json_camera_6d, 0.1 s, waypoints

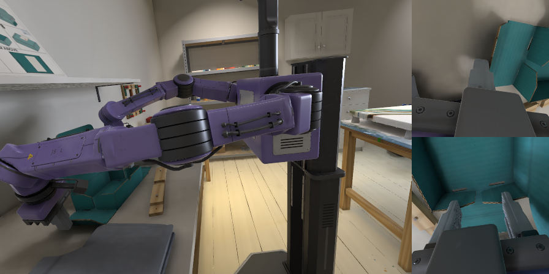R -337 112 854, 9 96 25, -99 6 10, 62. L -361 222 540, 1 80 60, 5 -60 80, 0. Base. Camera 363, -9 -96 -25
{"right": {"position": [-0.337, 0.112, 0.854], "rotation": [-0.082, 0.258, -0.963, -0.993, 0.064, 0.102], "gripper": 0.062}, "left": {"position": [-0.361, 0.222, 0.540], "rotation": [-0.999, -0.019, 0.047, 0.049, -0.602, 0.797], "gripper": 0.000}, "base": [0.000, 0.000, 0.000]}

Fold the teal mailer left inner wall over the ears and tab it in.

{"right": {"position": [-0.337, 0.128, 0.859], "rotation": [-0.081, 0.256, -0.963, -0.990, 0.092, 0.108], "gripper": 0.064}, "left": {"position": [-0.360, 0.233, 0.570], "rotation": [-1.000, -0.022, -0.011, 0.011, -0.796, 0.605], "gripper": 0.000}, "base": [0.000, 0.000, -0.001]}
